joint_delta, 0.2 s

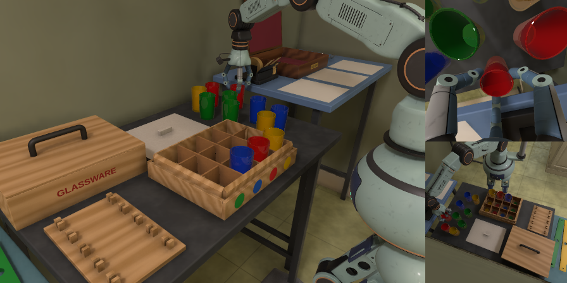R joints 33 61 49 4 65 26, 558 -371 86, 0 -1 -100, 49 -87 1, 51, tips 0 -33 146, 29 17 146, -30 17 146. Torso joints 289. Base. Camera 91 768 482, 40 -79 -46, -89 -46 3

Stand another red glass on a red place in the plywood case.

R500494501500505500486t500517494i479488491m522487491 B500500500
